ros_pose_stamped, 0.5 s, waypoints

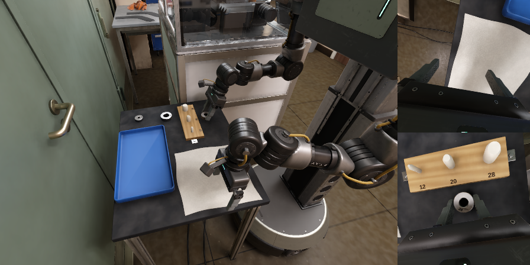R 409 -249 22, 41 1 -91, 4 -100 1, 44. L 477 157 68, 15 0 -99, 0 -100 0, 110. Base. Camera 627 432 594, -19 -70 -69, -97 26 0
right_pose: {position: {x: 0.4085, y: -0.2495, z: 0.0219}, orientation: {x: -0.978, y: -0.019, z: -0.210, w: 0.001}}
right_gripper: {position: 0.0438}
left_pose: {position: {x: 0.4772, y: 0.1565, z: 0.0683}, orientation: {x: -0.997, y: -0.001, z: -0.075, w: 0.000}}
left_gripper: {position: 0.1100}
base: {forward: 0.0000, left: 0.0000, turn_left: 0.000}

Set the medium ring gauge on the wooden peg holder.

right_pose: {position: {x: 0.4536, y: -0.2409, z: 0.0787}, orientation: {x: -0.978, y: -0.025, z: -0.206, w: 0.001}}
right_gripper: {position: 0.0360}
left_pose: {position: {x: 0.4771, y: 0.1567, z: 0.0683}, orientation: {x: -0.997, y: -0.001, z: -0.075, w: 0.000}}
base: {forward: 0.0002, left: 0.0000, turn_left: 0.000}
